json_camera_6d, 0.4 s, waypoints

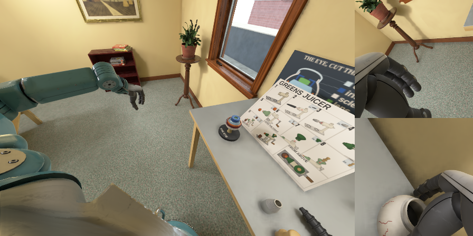R 756 311 420, 0 72 70, 81 -41 43, 96, tips 15 -11 124, 21 104 125, 4 104 126. L -195 -68 600, 0 71 70, -29 67 -68, 32, tips 15 -23 125, 21 -70 125, 4 -70 125. Base. Camera 544, 0 -72 -70
{"right": {"position": [0.756, 0.311, 0.420], "rotation": [-0.590, -0.565, 0.577, 0.807, -0.409, 0.426], "gripper": 0.096, "thumb": [0.015, -0.011, 0.124], "index": [0.021, 0.104, 0.125], "middle": [0.004, 0.104, 0.126]}, "left": {"position": [-0.195, -0.068, 0.600], "rotation": [0.958, 0.204, -0.201, -0.287, 0.673, -0.682], "gripper": 0.032, "thumb": [0.015, -0.023, 0.125], "index": [0.021, -0.070, 0.125], "middle": [0.004, -0.070, 0.125]}, "base": [0.000, 0.000, 0.000]}

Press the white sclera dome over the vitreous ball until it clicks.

{"right": {"position": [0.755, 0.315, 0.423], "rotation": [-0.589, -0.564, 0.578, 0.808, -0.409, 0.424], "gripper": 0.092, "thumb": [0.015, -0.003, 0.125], "index": [0.021, 0.096, 0.126], "middle": [0.004, 0.100, 0.126]}, "left": {"position": [-0.195, -0.067, 0.600], "rotation": [0.958, 0.204, -0.201, -0.287, 0.673, -0.682], "gripper": 0.032, "thumb": [0.015, -0.023, 0.125], "index": [0.021, -0.069, 0.125], "middle": [0.004, -0.070, 0.125]}, "base": [0.000, 0.000, 0.000]}
